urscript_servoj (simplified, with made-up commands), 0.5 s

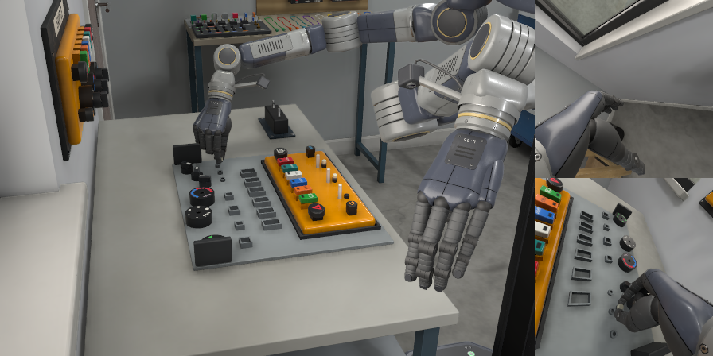R joints 44 77 -91 43 117 -65 -72, 619 -306 53, 0 0 -100, 50 87 0, 0, tips 15 35 124, 17 56 125, 6 44 70, -10 40 62, -21 39 56. L joints -1 83 58 91 -58 -93 -35, 473 505 282, 0 0 -100, -73 -68 0, 96, tips 15 12 123, 21 -106 124, 4 -106 125, -13 -107 122, -28 -104 102. Torso joints 608. Base. Camera 785 1051 673, -18 -88 -45, -98 21 -1
right: servoj([0.7708, 1.3443, -1.5816, 0.7455, 2.0452, -1.1275, -1.2600])
right: rq_move(255)
right: set_thumb([0.015, 0.035, 0.124])
right: set_index([0.017, 0.056, 0.125])
right: set_middle([0.006, 0.044, 0.070])
right: set_ring([-0.010, 0.040, 0.062])
right: set_little([-0.021, 0.039, 0.056])
left: servoj([-0.0259, 1.4420, 1.0113, 1.5962, -1.0115, -1.6181, -0.6155])
left: rq_move(0)
left: set_thumb([0.015, 0.012, 0.123])
left: set_index([0.021, -0.106, 0.124])
left: set_middle([0.004, -0.106, 0.125])
left: set_ring([-0.013, -0.107, 0.122])
left: set_little([-0.028, -0.104, 0.102])
set_torso([0.608])
set_base([0.000, 0.000, 0.0000])

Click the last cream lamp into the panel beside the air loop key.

right: servoj([0.9588, 1.4533, -1.6822, 1.2614, 2.0002, -0.9816, -0.9272])
right: set_thumb([0.016, 0.046, 0.121])
right: set_index([0.018, 0.045, 0.121])
right: set_middle([0.006, 0.044, 0.066])
right: set_ring([-0.010, 0.041, 0.058])
right: set_little([-0.021, 0.040, 0.053])
left: servoj([-0.0265, 1.4399, 1.0126, 1.5961, -1.0102, -1.6162, -0.6147])
set_torso([0.609])
set_base([0.000, 0.000, 0.0002])
